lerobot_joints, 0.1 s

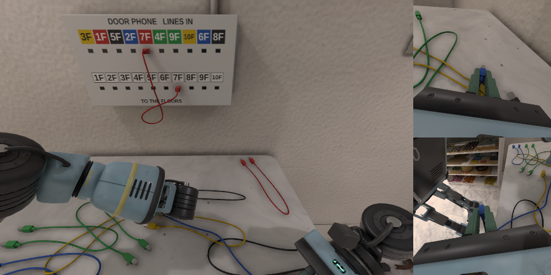R joints 137 62 -122 126 -30 44 -93, 344 -121 825, -34 80 -50, 91 42 6, 12. L joints 131 14 -126 92 55 -101 -38, 605 223 757, 45 73 -51, 85 -52 0, 12. Torso joints 281. Base. Head 2 31. Camera 241 3 1205, 86 3 -51, 3 -100 0
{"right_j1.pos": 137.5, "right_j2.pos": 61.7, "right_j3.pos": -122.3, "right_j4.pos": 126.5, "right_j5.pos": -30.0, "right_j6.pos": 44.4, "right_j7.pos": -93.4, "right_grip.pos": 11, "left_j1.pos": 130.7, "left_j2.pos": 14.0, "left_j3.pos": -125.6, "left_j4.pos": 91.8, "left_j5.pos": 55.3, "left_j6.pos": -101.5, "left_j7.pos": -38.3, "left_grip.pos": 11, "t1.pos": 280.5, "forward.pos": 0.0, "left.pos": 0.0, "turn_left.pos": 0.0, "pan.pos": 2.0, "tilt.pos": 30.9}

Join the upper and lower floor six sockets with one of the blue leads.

{"right_j1.pos": 137.5, "right_j2.pos": 61.7, "right_j3.pos": -122.2, "right_j4.pos": 126.4, "right_j5.pos": -29.9, "right_j6.pos": 44.4, "right_j7.pos": -93.4, "right_grip.pos": 0, "left_j1.pos": 130.6, "left_j2.pos": 13.9, "left_j3.pos": -125.8, "left_j4.pos": 91.7, "left_j5.pos": 55.0, "left_j6.pos": -101.3, "left_j7.pos": -38.0, "left_grip.pos": 0, "t1.pos": 280.4, "forward.pos": 0.0, "left.pos": 0.2, "turn_left.pos": 0.0, "pan.pos": 2.0, "tilt.pos": 30.9}
